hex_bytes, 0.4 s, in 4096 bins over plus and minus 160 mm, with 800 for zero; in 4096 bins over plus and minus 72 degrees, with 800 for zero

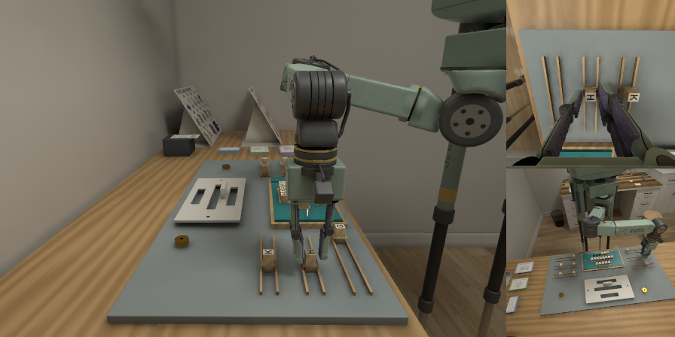R 91 281 459, 0 100 0, -100 0 2, 28. Base. Camera 340, 0 30 95, 100 2 0

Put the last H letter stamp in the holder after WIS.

80080081D800800800E12800800800
